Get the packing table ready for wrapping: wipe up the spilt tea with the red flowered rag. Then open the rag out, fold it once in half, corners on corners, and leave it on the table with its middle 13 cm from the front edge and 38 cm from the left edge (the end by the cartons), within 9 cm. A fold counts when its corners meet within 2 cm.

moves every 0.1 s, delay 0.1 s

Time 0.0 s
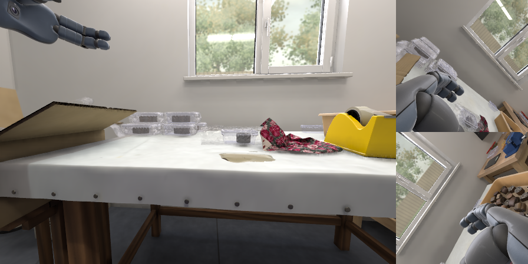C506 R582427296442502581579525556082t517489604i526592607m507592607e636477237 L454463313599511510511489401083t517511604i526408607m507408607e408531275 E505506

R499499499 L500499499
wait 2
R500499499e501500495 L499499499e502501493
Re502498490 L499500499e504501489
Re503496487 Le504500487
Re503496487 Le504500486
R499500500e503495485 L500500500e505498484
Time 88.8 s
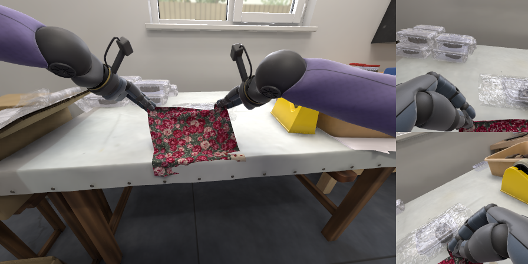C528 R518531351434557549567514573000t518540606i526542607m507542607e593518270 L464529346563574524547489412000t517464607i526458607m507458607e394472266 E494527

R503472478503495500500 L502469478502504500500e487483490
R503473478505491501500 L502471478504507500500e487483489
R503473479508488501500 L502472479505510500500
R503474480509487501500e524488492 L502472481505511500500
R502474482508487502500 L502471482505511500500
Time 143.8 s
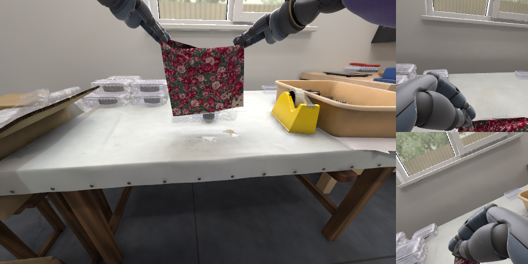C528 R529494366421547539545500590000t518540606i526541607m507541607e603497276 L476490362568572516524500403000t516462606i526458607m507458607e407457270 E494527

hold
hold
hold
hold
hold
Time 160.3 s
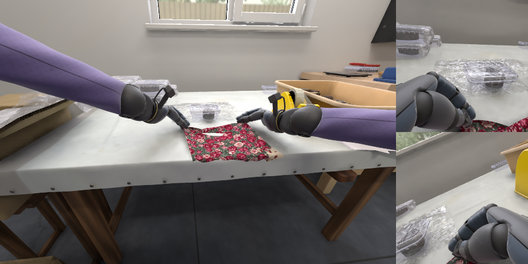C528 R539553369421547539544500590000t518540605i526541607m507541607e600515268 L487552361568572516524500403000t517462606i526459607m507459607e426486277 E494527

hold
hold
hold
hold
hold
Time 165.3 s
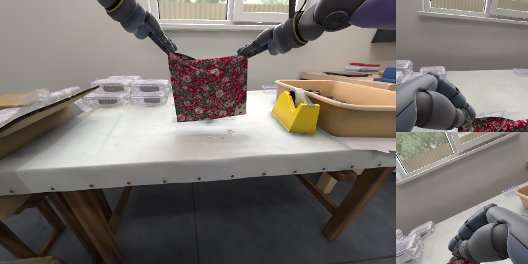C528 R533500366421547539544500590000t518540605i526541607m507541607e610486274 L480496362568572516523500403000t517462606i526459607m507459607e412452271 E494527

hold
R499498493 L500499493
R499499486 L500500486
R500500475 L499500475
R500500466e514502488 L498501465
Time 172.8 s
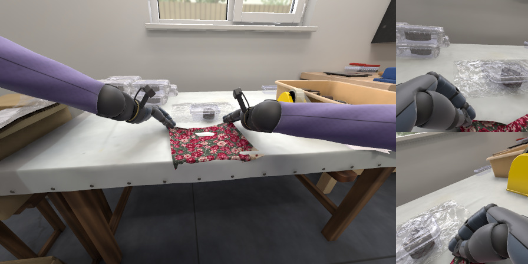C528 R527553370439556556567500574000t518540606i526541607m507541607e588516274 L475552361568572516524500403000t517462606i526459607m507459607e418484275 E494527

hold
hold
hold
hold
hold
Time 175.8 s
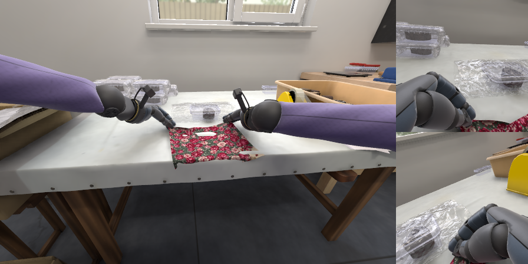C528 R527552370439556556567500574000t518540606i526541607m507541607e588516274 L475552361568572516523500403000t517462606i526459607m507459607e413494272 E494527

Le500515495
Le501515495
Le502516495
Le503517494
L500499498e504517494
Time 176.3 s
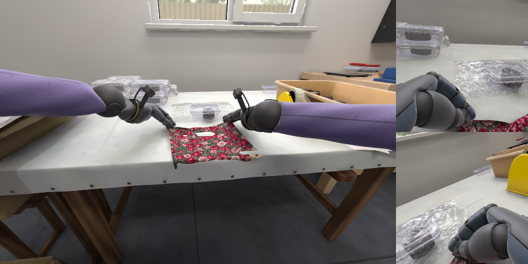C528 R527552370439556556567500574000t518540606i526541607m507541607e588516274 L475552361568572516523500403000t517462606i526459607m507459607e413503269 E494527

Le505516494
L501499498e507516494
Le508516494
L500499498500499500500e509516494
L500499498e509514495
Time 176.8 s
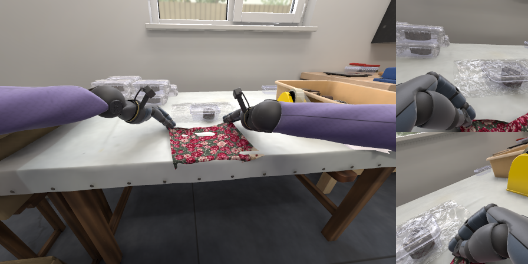C528 R527553370439556556567500574000t518540606i526541607m507541607e588516274 L475552361568572516523500403000t517462606i526459607m507459607e415512265 E494527

R501498499 L501499498t504467483i500521486m500512493e507508497
R502498499 L503499498t503474488i500517489m500510494
R504498500 L504499499t502481492i500512493m500507496
R506499500 L506499499t502482493
R508499499 L507499499t502480492m500508496
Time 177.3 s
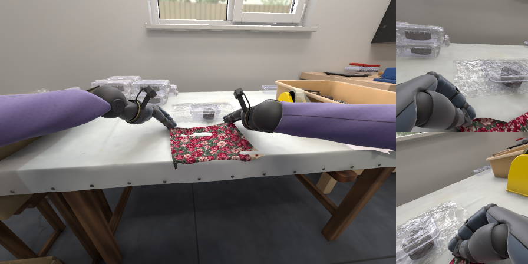C528 R528552371439556556567500574000t518540606i526541607m507541607e589516274 L476552361567572516524500403000t517462606i526459607m507459607e417514264 E494527

R508499499 L508499499t502478490i500514491m500509495
R508499499 L509499499t503474489i500516490m500510495
R508499500e503496502 L508499499t503471486i500518488m500511494
R508498500 L508499499t504468483i500520486m500512493
R507498500 L508499499t505465481i500522484m500513492
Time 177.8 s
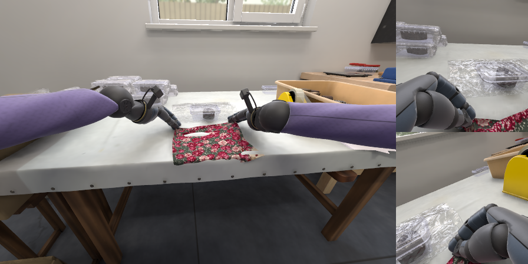C528 R532553371439556556567500574000t518540606i526541607m507541607e592514273 L480552361567572517524500403000t517462606i526459607m507459607e420514265 E494527

R504499499 Lt505464479i500523483m500514491
R501498499
R497498498 L497499499m500514492
R494498498 L494499498
R493498498 L492499498
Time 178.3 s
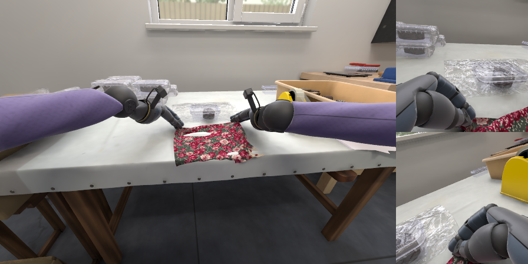C528 R533553371439556556567500574000t518540606i526541607m507541607e592515273 L481552361567572516524500403000t517462606i526459607m507459607e420514265 E494527

R492498499 L492499497
R492499499 L492499497
R492499498 L492499498
R492499498 L491499498
R491498498 L491499498
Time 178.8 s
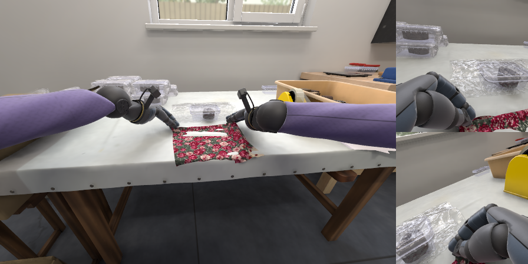C528 R529553370439556556567500574000t518540606i526541607m507541607e589515274 L477552361567572516524500403000t517461606i526459607m507459607e417514264 E494527

R491498498 L491499498
R492498498 L492499498
R492498499 L491499497
R492499499 L491499497
R492498498 L491499498
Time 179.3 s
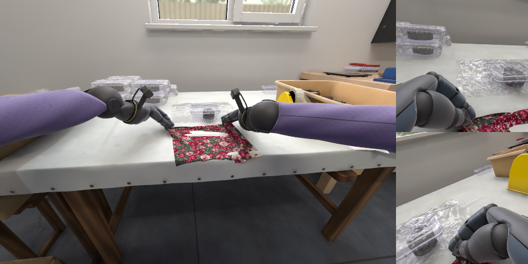C528 R525553370439556556567500574000t518540606i526541607m507541607e586516274 L473552360567572517524500403000t517461606i526459607m507459607e414514263 E494527

R492498498 L492499498
R492498498e492498504 L491499498
R492498498e493497504 L491499498t505465480
R494496499 L493497498
R496493499 L495493499
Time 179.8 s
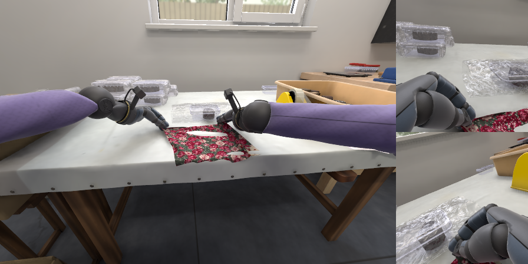C528 R520552370439556556567500574000t518540606i526541607m507541607e583516275 L468552360567572516524500403000t517461606i526459607m507459607e411514262 E494527

R499488499 L498488499
R501485499 L501483499t503471486i500519488m500511494
R502483499 L503481500t502478490i500514491m500508495
R503481500 L503480500t502482493i500512493m500507496
R503480500 L504480500
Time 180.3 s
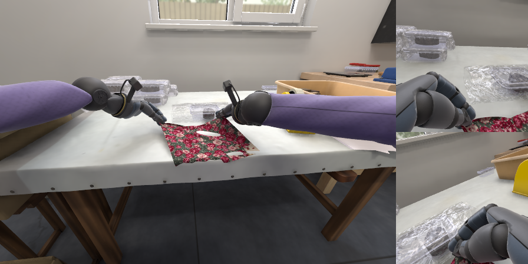C528 R520546370439556556567500574000t518540606i526541607m507541607e585513276 L468545360567572516524500403000t517461606i526459607m507459607e410512263 E494527

R504481500 L504481500
R504483500 L503482500e500491506
R503485502 L503485501
R502489504e499491505 L502489503
R501493506 L502492504
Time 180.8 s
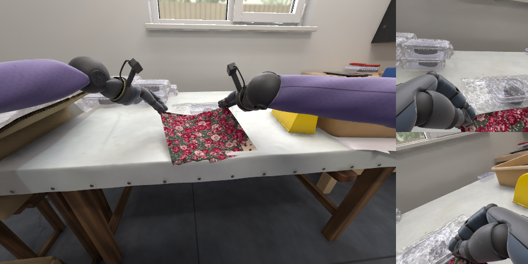C528 R522537371439556556567500574000t518540606i526541607m507541607e588509278 L470537361567572516524500403000t517461606i526459607m507459607e410508265 E494527

R501495507 L502494504
R501496507 L502495504
R501496507 L502495505
R501496507 L502495505
R501496507 L502494504
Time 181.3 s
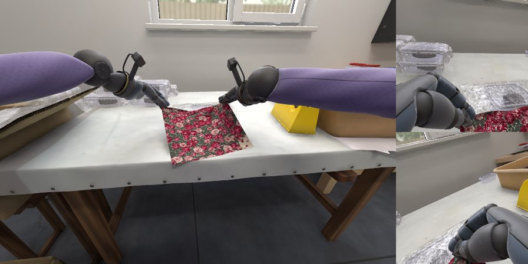C528 R523536375439556556567500574000t518540606i526541607m507541607e586507279 L471535365567572516524500403000t517461606i526459607m507459607e413506267 E494527

R501494506 L501493504
R501491503 L501490503
R501489500 L501487500
R502487497 L501484498
R502485496 L500483498
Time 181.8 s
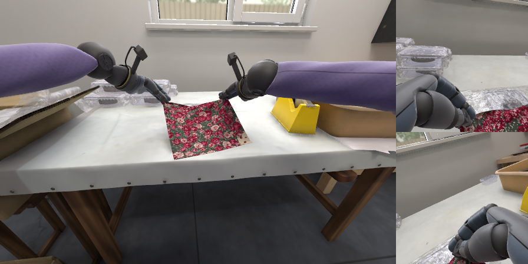C528 R523532378439556556567500574000t518540606i526541607m507541607e586506280 L472530366567572516524500403000t517461606i526459607m507459607e414503269 E494527

R501484495 L500482498
R501483494500499500500 L501481497
R501481492500498500500e508490501 L500480495
R501479490501497500500e511489501 L500478494
R501478487501495501500 L499476492
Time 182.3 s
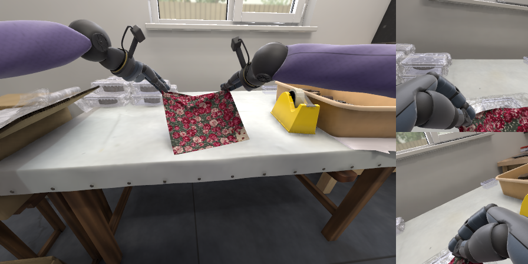C528 R524523375438556555566500575000t518540606i526541607m507541607e590501280 L472521365567572516524500403000t517461606i526459607m507459607e411500269 E494527

R501478485501494501500 L499475491
R500475485501494501500 L498474491e493488501
R497474485501495501500 L497474491
R493473487501496501500 L491473492
R489473488500497500500 L487472493
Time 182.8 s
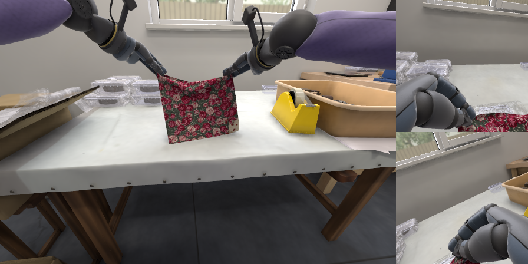C528 R523511368431553550558500581000t518540606i526541607m507541607e597497279 L470508361567572516524500403000t517461606i526459607m507459607e406495269 E494527

R485472491500498500500 L484472495
R483475493e490488508 L484475495
R488482495 L487482496
R492489496 L493488497
R497494498 L497494499
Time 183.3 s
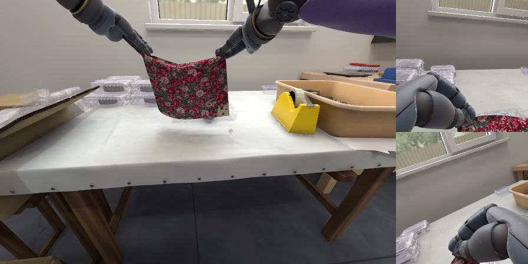C528 R516499364430553548557500583000t518540606i526541607m507541607e594492282 L463496359567572516524500403000t517461606i526459607m507459607e402490268 E494527

L499497499
hold
hold
hold
hold
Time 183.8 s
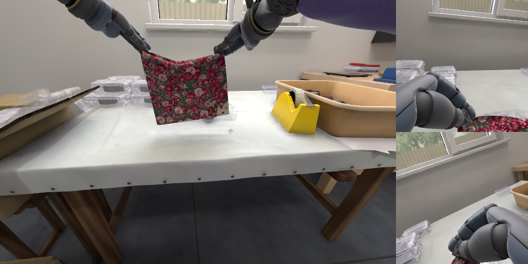C528 R515499364430553548556500583000t518540606i526541607m507541607e594492282 L462495359567572516524500403000t517461606i526459607m507459607e401490268 E494527

hold
hold
hold
hold
hold
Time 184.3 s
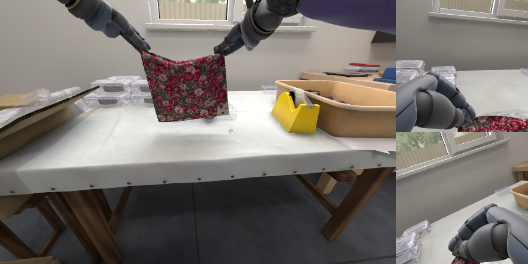C528 R515499364430553548556500583000t518540606i526541607m507541607e594492282 L462495359567572516524500403000t517461606i526459607m507459607e401490268 E494527

hold
hold
hold
hold
hold
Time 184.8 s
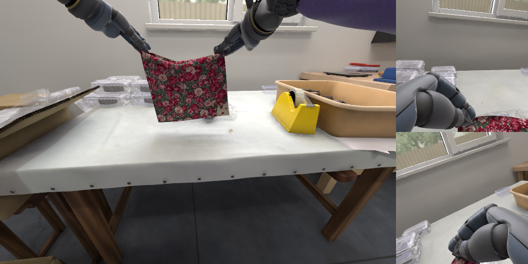C528 R515499364430553548556500583000t518540606i526541607m507541607e594492282 L462495359567572516524500403000t517461606i526459607m507459607e401490268 E494527

hold
hold
hold
hold
hold
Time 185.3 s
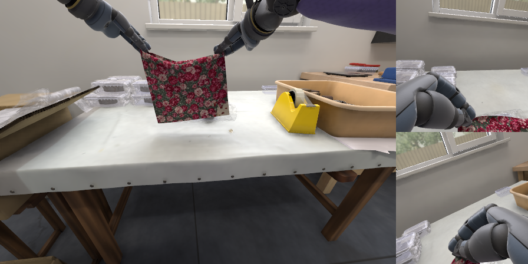C528 R515499364430553548556500583000t518540606i526541607m507541607e594492282 L463495359567572516524500403000t517461606i526459607m507459607e401490268 E494527

hold
hold
hold
hold
hold
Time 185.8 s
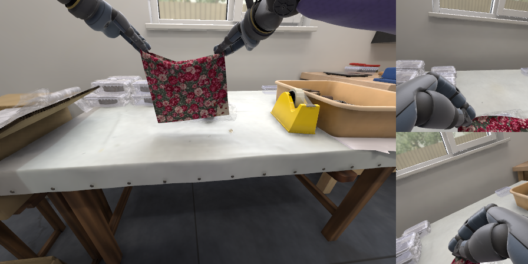C528 R515499364430553548556500583000t518540606i526541607m507541607e594492282 L463495359567572516524500403000t517461606i526459607m507459607e401490268 E494527

R497500499 L497499499
R494501500 L494500500
R488503501 L488501501
R483505502 L483501501
R479507502 L478502502
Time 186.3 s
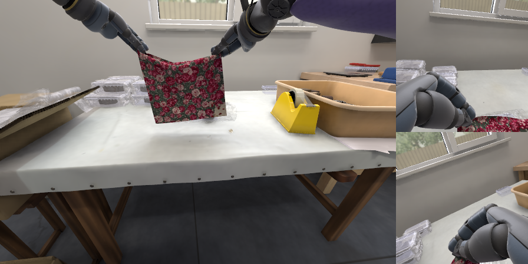C528 R512500365430553548556500583000t518540606i526541607m507541607e589493284 L459496360567572516524500403000t517461606i526459607m507459607e400490267 E494527

R477507503 L476502502
R476507503e476502506 L475502502
R476507503e476501506 L475503502
R477507503e476502505 L476503502
R478509503e476504503 L478504502
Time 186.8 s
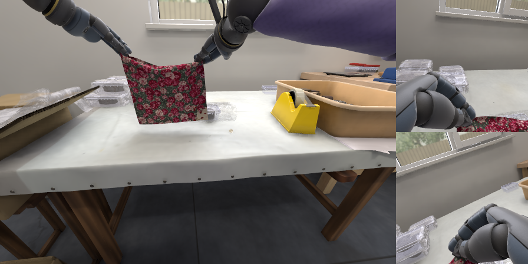C528 R499505367430553548556500583000t518540606i526541607m507541607e577495286 L446498362567572516524500403000t517461606i526459607m507459607e396491264 E494527

R482508502e480503502 L483504501
R487508501 L487506501
R492508501 L492507500
R496509499 L495507498
R499509495 L498507494
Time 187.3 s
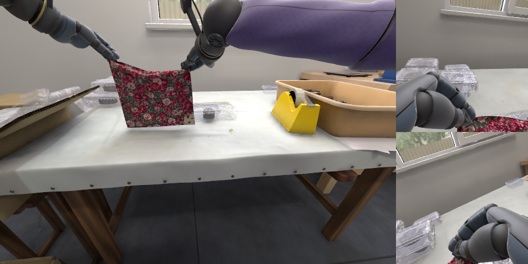C528 R491510369430553548556500583000t518540606i526541607m507541607e571497287 L438502363567572516523500403000t517461606i526459607m507459607e394492263 E494527

R500508490 L500508489e493504494
R501509484 L502510483
R503510479 L502511479
R504512476500499501500 L503512476
R504513476e512511493 L503513476
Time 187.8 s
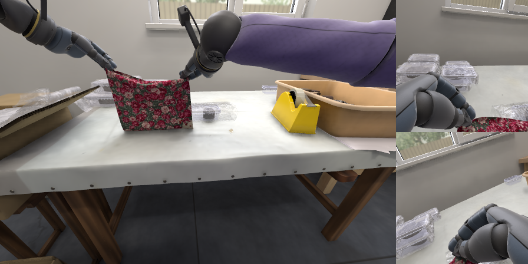C528 R491516361430553548556500583000t518540606i526541607m507541607e575503284 L438508356567572517524500403000t517461606i526459607m507459607e387497256 E494527

R503515476501498501500e512511493 L503515476
R503517476501497501500e512513492 L503517475
R503519476501497502500e512515490 L503518475
R504518476501497502500 L503518476
R504518476501496501500 L503518476
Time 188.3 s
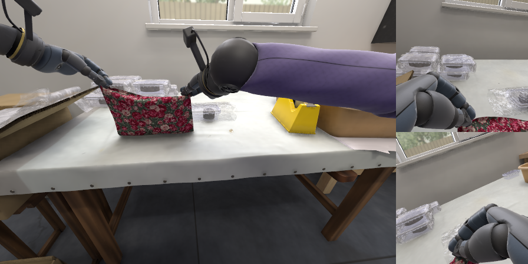C528 R492526349427551545553500585000t518540606i526541607m507541607e582510279 L439517343567572517524500403000t517461606i526459607m507459607e380502246 E494527

R504519477501496501500 L503519476
R503518477501497502500 L503519476
R503517479500498502500e508512490 L503519477
R503517481500498501500e507509492 L503519478
R503517482501498501500e506510491 L503520479
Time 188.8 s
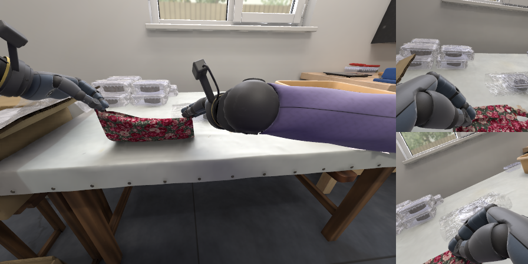C528 R494537337423548541548500588000t518540605i526541607m507541607e587517273 L440529331567572516524500403000t517461606i526459607m507459607e376507236 E494527

R503518482 L502520479
R502516483 L502520479
R502516484500499500500 L502520480
R503515485500498501500 L503519481
R503512487 L503518482
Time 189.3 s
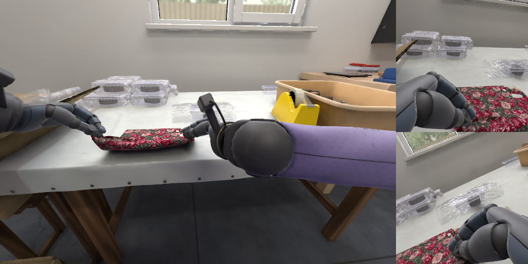C528 R495547328422548540545500589000t518540605i526541607m507541607e590523268 L441540320567572516524500403000t517461606i526459607m507459607e374511227 E494527

R502508489 L503516482
R501505491e500509491 L502515483
R501503493e499509491 L502513485
R500501494 L502511487
R500501495 L501509488
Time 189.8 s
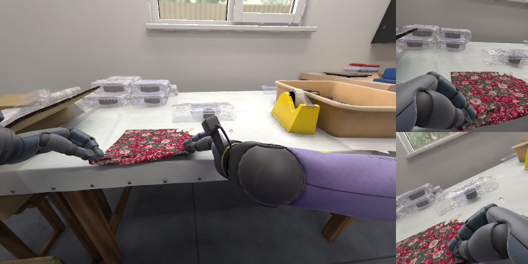C528 R495551323421547539545500590000t518540605i526541607m507541607e590527263 L442549312567572516524500403000t517461606i526459607m507459607e373514221 E494527

R501500496501500500500 L501506491
R501500497 L501504494
R501499498
hold
hold
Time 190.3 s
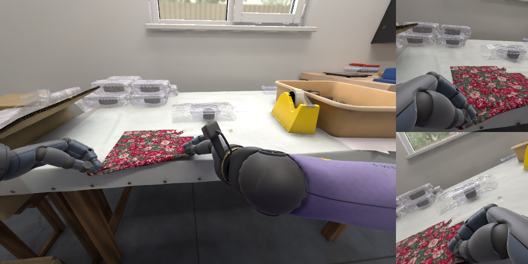C528 R495552322421547539544500590000t518540605i526541607m507541607e590528263 L442552309567572516524500403000t517461606i526459607m507459607e373514219 E494527

hold
hold
hold
L501499499
hold
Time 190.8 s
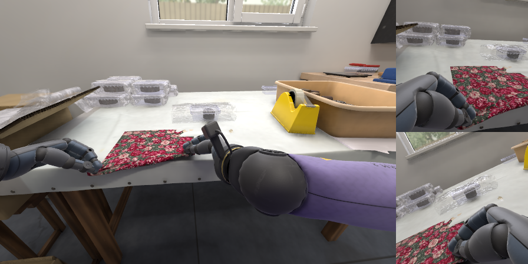C528 R495552322421547539545500590000t518540605i526541607m507541607e590528263 L443553309567572516524500403000t517461606i526459607m507459607e373514219 E494527

hold
hold
R501497500 L501496501
R500496501 L500493503
R500493503 L500488506
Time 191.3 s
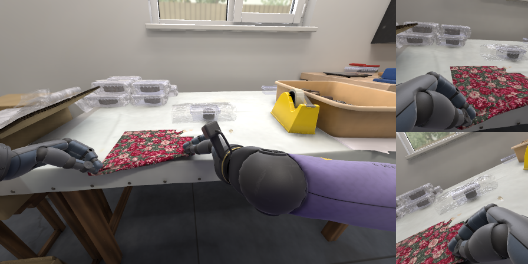C528 R495551322421547539545500590000t518540605i526541607m507541607e590528263 L443552309567572516524500403000t517461606i526459607m507459607e373514220 E494527

R500489506 L499483509e499492512
R500486508 L499479513e499490514
R500486509 L499478516
R499486511 L500478517
R499486512 L499478519
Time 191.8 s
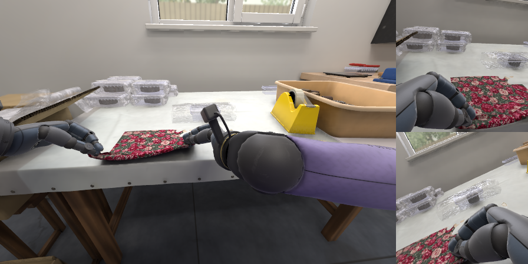C528 R495546326421547539545500590000t518540605i526541607m507541607e590525266 L442543316567572516524500403000t517461606i526459607m507459607e373510226 E494527

R499487513 L498480521
R499488515 L498482523
R499489516e496490511 L498484524
R499490516 L498485524500499499500
R498492516 L498490524498497499500
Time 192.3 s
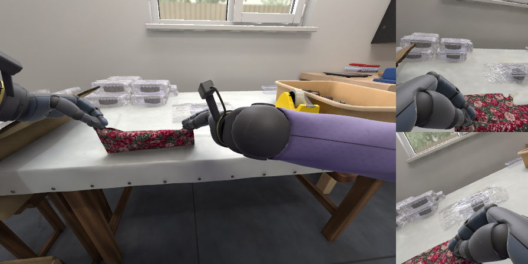C528 R494540335421547540545500589000t518540605i526541607m507541607e588520271 L441534329567572516524500403000t517461606i526459607m507459607e376508236 E494527

R498493517 L498495525497496499500
R499496518 L499499525497496499500
R499498519 L498502525497495499500
R498500518 L498505524496494498500
R498500517e491493508 L498507522496494498500
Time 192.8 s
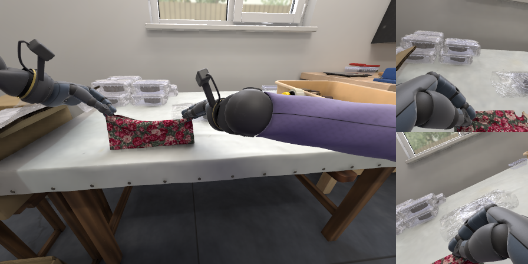C528 R493538345421547539545500589000t518540605i526541607m507541607e583518274 L439533343568571517531493405000t517461606i526459607m507459607e384508246 E494527

R499502515 L499508519496495499500
R499504513 L499510517496495499500e515499515
R499506512 L499512515497495499500e514499514
R500506512 L499512513497495499500
R499506510 L499513511497496499500
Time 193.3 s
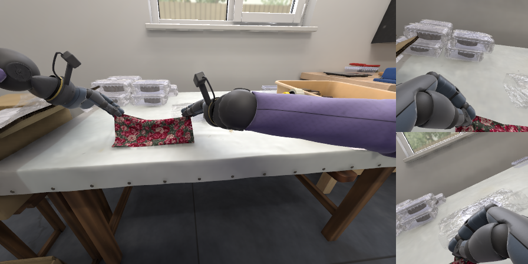C528 R492541354421547540545500589000t518540605i526541607m507541607e579517276 L438539353569571518539485409000t517461606i526459607m507459607e391508253 E494527

R499504508 L499510510498496500500
R500502505 L500506506498497500500
R501501503 L500502503
L500500501
R500499499
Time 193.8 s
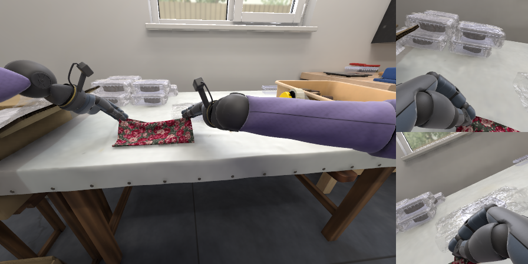C528 R492543357421547540545500589000t518540605i526541607m507541607e577517276 L438544357568571519543482412000t517461606i526459607m507459607e395509256 E494527

hold
hold
hold
R501497497 L501496495
R501494493 L501492491
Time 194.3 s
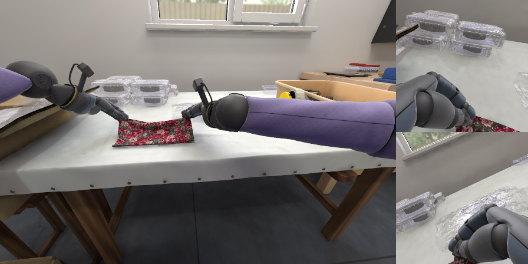C528 R492543357421547540545500589000t518540605i526541607m507541607e577517276 L438544357568571519543482412000t517461606i526459607m507459607e394509256 E494527

R502491489 L501486486
R502488485 L502482482
R503486483 L503479480
R503486482e510495500 L502479479
R502487482500499500500e510495500 L502481478501502500500
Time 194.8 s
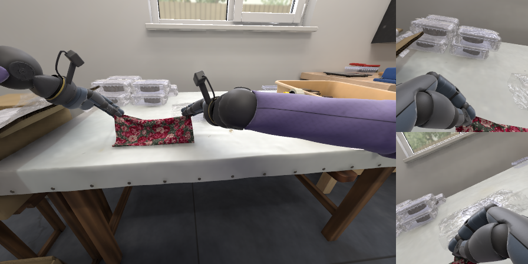C528 R492538350421547540545500589000t518540605i526541607m507541607e582516276 L439536349568571519544482412000t517461606i526459607m507459607e387507250 E494527

R502489481 L503483477503505500500
R503492480 L503485476505509501500
R503493479 L503487475507511502500
R503496479 L503491476507511502500
R503499480e506503496 L502494477507509501500
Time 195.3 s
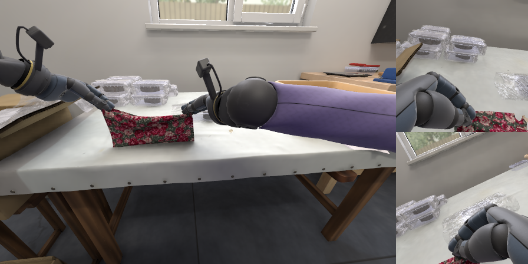C528 R493534340421547539544500590000t518540605i526541607m507541607e587517273 L440528336569571516531491406000t517461606i526459607m507459607e379506241 E494527

R503503481e505503496 L502499479504506500500
R502506482 L502504482502503500500
R502509484 L503506484
R502508486 L502506486500501500500
R501505492
